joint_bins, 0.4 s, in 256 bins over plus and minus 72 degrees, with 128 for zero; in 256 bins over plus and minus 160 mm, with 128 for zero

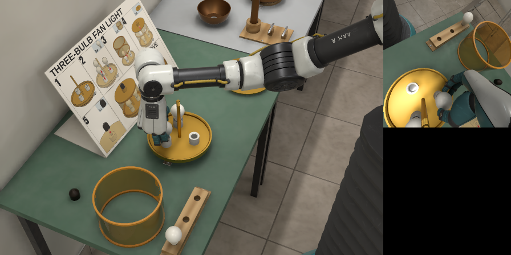R joints 32 32 57 35 -93 -74, 435 -504 103, -29 -38 -88, 45 75 -47, 33, tips 15 22 124, 24 70 125, 6 70 125, -9 40 58, -21 40 53. Torso joints 439. Base. Camera 731 347 1115, -27 -61 -75, -91 41 -1

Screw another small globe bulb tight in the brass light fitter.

122 132 132 127 140 212 47 129 131 126 127 126 126 127 126 128 127 129 127 128 128 128 128 128 128 128
